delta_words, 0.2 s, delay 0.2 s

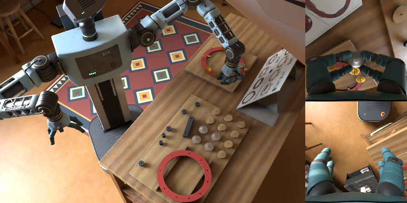R -439 1033 598, 0 100 0, 92 0 39, 112, tips 19 -66 131, 19 66 131, -19 66 131, -19 -66 131. L 303 1163 939, 0 100 -1, -91 0 -41, 15, tips 19 15 109, 19 -15 109, -19 -15 109, -19 16 109. Base. Camera 1248, -6 81 58, 100 7 0

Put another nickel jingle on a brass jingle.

R right 0 tipaway 0t500500500r500500500 L right 58 down 14 away 100 tipaway 1 cw 3 close 15t500499499i500502499m500503498r500498498 B500500500
